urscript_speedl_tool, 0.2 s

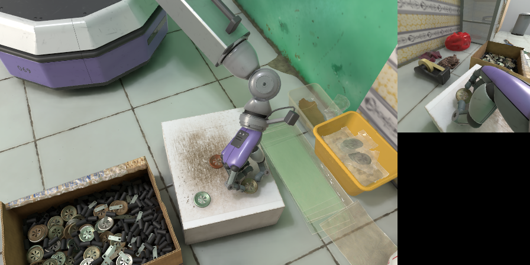R 116 683 331, 31 84 -45, -83 0 -56, 12, tips 17 25 104, 17 71 105, 7 33 78, -8 29 70, -17 31 62. Camera 816, 0 82 58, 100 0 0

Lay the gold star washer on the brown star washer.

speedl(in_tool([-0.094, 0.018, -0.098, 0.00, 0.00, 0.00]), a=5)
rq_move(232)
set_thumb([0.000, 0.000, 0.000])
set_index([0.000, 0.000, 0.000])
set_middle([0.000, 0.000, 0.000])
set_ring([0.000, 0.000, 0.000])
set_little([0.000, 0.000, 0.000])
